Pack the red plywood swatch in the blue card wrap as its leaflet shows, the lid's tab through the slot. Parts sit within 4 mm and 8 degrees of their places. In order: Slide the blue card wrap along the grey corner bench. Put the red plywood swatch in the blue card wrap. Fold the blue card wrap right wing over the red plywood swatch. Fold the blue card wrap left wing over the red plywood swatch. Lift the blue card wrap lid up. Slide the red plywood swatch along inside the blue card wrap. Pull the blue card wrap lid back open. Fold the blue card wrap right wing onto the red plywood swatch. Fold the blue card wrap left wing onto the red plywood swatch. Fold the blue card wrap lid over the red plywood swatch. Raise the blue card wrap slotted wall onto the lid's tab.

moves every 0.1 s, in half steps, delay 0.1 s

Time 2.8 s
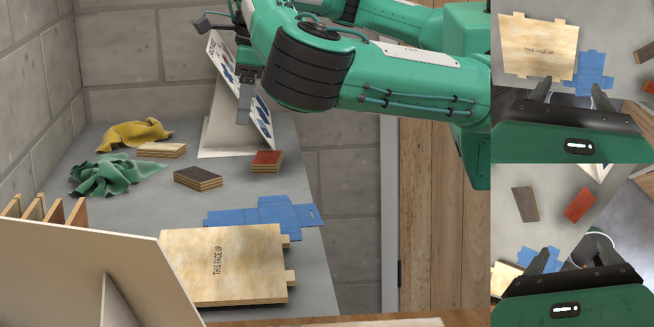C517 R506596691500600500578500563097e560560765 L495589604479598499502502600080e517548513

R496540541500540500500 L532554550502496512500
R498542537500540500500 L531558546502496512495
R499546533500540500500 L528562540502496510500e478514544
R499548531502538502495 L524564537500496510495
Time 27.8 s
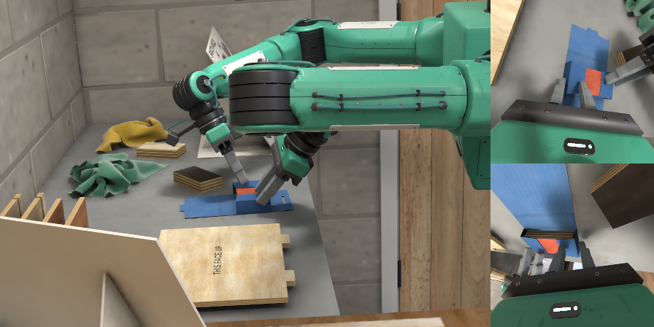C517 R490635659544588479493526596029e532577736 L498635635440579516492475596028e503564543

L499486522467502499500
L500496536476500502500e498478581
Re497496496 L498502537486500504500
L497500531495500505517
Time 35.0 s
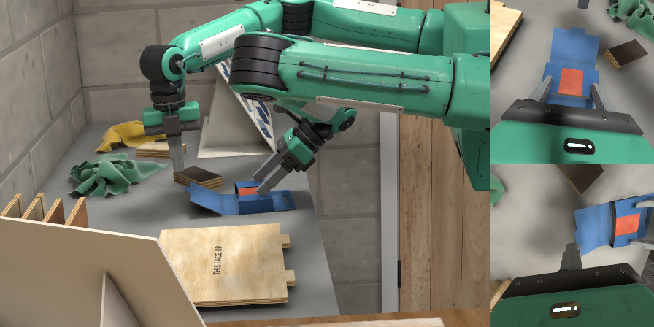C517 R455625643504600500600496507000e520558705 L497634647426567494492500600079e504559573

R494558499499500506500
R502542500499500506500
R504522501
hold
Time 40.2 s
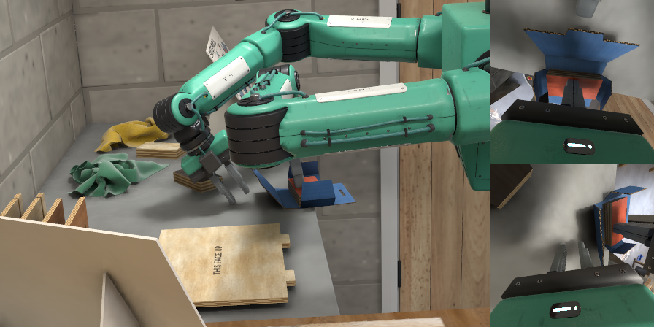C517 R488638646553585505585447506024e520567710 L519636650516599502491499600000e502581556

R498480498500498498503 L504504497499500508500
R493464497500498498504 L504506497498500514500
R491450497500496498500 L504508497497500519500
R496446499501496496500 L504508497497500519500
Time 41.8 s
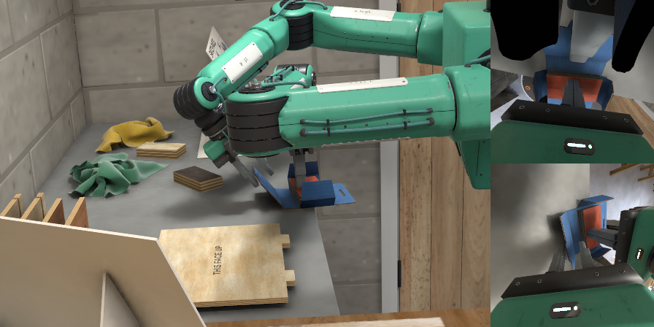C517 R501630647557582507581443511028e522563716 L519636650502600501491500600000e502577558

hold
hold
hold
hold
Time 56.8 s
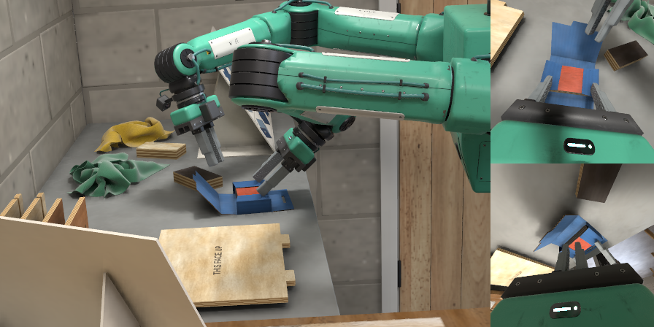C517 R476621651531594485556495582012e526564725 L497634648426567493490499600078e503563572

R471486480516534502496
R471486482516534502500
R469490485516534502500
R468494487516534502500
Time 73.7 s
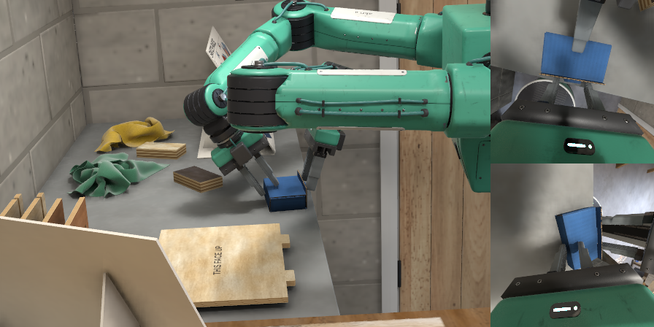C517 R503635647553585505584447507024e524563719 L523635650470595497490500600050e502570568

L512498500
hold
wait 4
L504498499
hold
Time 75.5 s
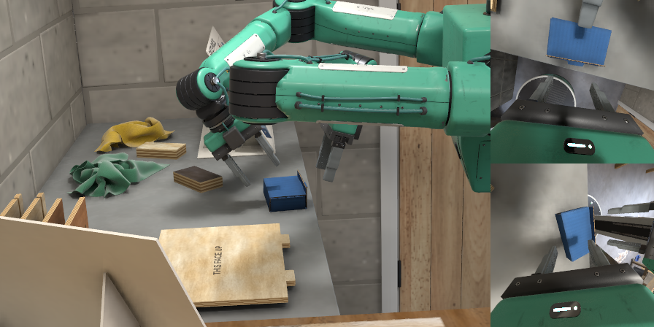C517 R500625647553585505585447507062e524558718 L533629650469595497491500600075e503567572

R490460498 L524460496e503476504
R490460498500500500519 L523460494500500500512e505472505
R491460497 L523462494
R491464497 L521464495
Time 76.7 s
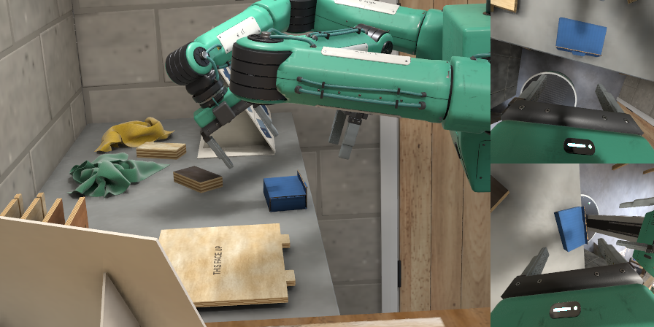C517 R496614647553585504584447507100e524553716 L539618649470595497491500600100e504560574

hold
hold
hold
hold
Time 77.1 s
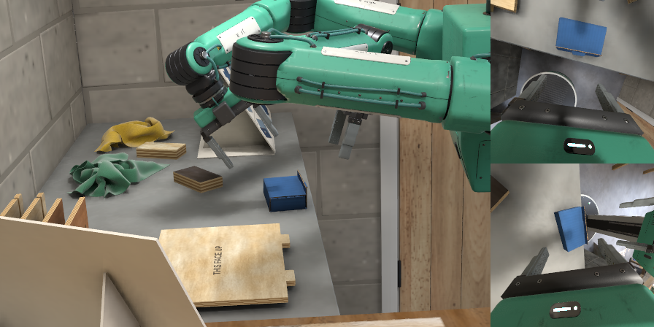C517 R496614647553585504584447507100e524553716 L539618649470595497491500600100e504560574

done
